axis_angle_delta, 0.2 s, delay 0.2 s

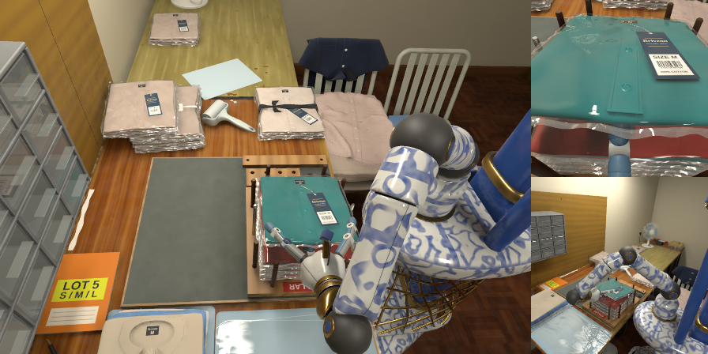R 427 153 184, -1 -91 -42, -87 22 -44, 129, tips 0 -107 131, 86 52 135, -8 4 144. Base. Camera 609 549 856, -12 -66 -74, -99 11 5

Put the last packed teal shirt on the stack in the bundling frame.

position: 0.0 0.1 -2.2; rotation: 0.99 -0.06 -0.15 14.0; gripper: 14.0; thumb: 0.0 -0.8 -0.7; index: 0.9 0.6 -0.7; middle: 0.1 0.0 0.0
